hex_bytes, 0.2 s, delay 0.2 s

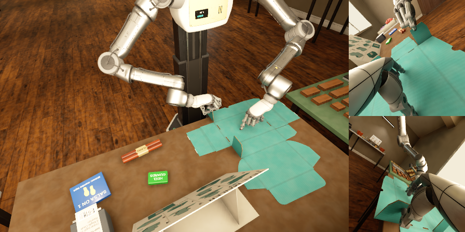R 150 724 771, 50 86 4, 86 -50 5, 23, tips 15 23 123, 17 77 124, 7 47 81, -11 43 72. L 337 782 714, 1 100 -1, 90 0 45, 76, tips 9 11 132, 17 -114 134, 6 -47 80, -11 -43 72. Base. Camera 1595, -5 70 71, 100 8 0

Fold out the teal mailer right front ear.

82F8898B19C8804809C7B8008008008008008008008008008008008008038057FE800800800699800800800800800800800800800800800800800800800
